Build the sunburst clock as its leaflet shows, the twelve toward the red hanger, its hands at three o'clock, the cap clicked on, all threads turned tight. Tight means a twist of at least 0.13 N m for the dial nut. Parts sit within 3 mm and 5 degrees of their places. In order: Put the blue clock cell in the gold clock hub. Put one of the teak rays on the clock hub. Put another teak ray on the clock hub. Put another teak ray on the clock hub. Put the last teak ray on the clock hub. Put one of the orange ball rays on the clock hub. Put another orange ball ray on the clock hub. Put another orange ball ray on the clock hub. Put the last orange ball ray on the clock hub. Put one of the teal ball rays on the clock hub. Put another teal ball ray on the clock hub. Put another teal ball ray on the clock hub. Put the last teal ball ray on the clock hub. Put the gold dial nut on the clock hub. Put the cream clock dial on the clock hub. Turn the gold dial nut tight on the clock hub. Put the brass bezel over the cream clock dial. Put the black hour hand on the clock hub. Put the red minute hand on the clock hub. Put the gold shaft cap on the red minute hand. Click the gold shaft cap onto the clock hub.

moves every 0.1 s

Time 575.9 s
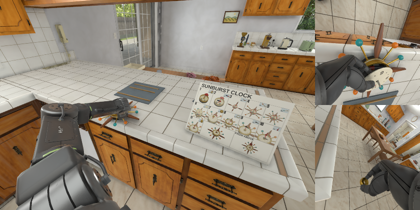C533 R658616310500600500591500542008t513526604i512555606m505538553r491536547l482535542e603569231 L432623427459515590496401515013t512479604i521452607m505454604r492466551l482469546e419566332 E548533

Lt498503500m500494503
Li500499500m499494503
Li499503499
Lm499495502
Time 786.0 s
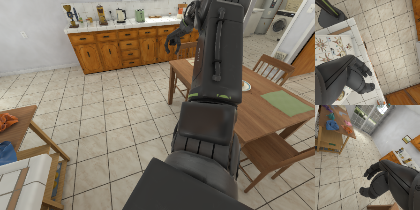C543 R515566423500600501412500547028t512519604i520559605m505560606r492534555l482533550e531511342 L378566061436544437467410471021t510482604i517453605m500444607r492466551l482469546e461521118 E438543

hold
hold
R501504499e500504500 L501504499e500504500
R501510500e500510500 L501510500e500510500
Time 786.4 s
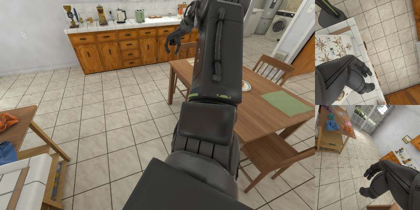C543 R515566423500600501412500547028t512519604i520559605m505560606r492534555l482533550e531511343 L378566061436544438467410471021t510482604i517453605m500444607r492466551l482469546e461521118 E438543

R501518500e500519500 L501517500e500518500
R501525500e500525500 L501525500e500525500
R500532500e501529501 L500532500e500529499
R500533500e501529501 L500533500e500529499
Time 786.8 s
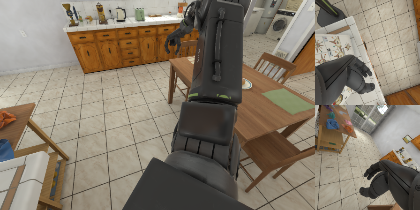C543 R515567423500600501412500547028t512519604i520559605m505560606r492534555l482533550e531511342 L378567061436544437467410471021t510482604i517453605m500444607r492466551l482469546e461521118 E438543

R500531500e501528501 L501531500e500528499
R501528500e500527500 L501528500e500527500
R501527500e500527500 L501527500e500527500
R501525499e500526500 L501526500e500527500
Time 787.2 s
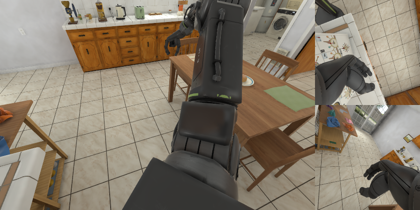C543 R515568424500600501412500547028t512519604i520559605m505560606r492534555l482533550e531512343 L378568061436544437467410471021t510482604i517453605m500444607r492466551l482469546e461521118 E438543

R501525499e500526500 L501526499e500527500
R501526499e500527500 L501527499e500527500
R501528500e500528500 L500527499e500528500
R501527500e500528500 L500527500e500528500
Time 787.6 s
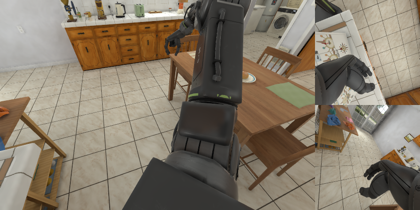C543 R515568423500600501412500547028t512519604i520559605m505560606r492534555l482533550e531512343 L378568061436544437467410471021t510482604i517453605m500444607r492466551l482469546e461521118 E438543

R500527500e500528500 L500527500e500528500
R500526500e499527500 L501526500e500527500
R500522500e499526499 L501522500e500525501
R501515499e499521499 L501515500e500520501
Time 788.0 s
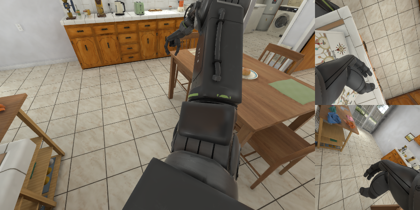C543 R514567424500600501412500547028t512519604i520559605m505560606r492534555l482533550e531512343 L378568061436544438467410471021t510482604i517453605m500444607r492466551l482469546e461521118 E438543

R501508499
hold
hold
hold
E504500
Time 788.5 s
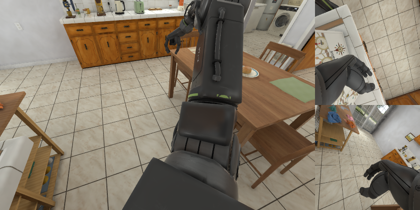C543 R515566423500600501412500547028t512519604i520559605m505560606r492534555l482533550e531511342 L378566061436544437467410471021t510482604i517453605m500444607r492466551l482469546e461520118 E438543

E520497
E546493
E577488
E607484
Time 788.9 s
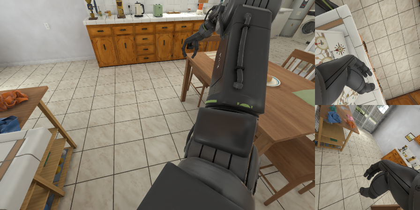C542 R545566418500600501420500560028t512519604i520559605m505560606r492534555l482533550e548512335 L353566082426544449463410477021t510482604i517453605m500444607r492466551l482469546e444521125 E447542

E632480
E650478
L500500499 E659476
E660476
